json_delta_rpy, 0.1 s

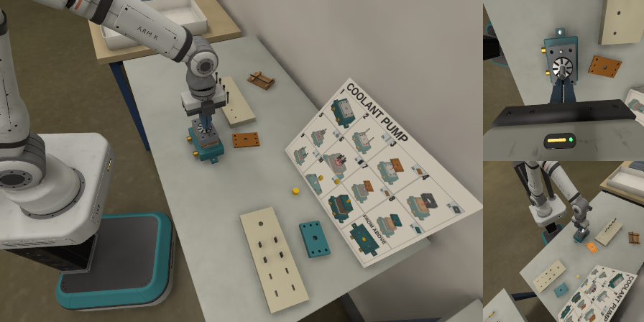R 491 158 125, 0 0 -100, 94 35 0, 3. Base. Camera 526 -362 693, 9 56 -83, 100 -8 5

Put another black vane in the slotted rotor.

{"arm": {"position": {"x": 0.5, "y": 0.0, "z": -1.6}, "grip": 0.00}}
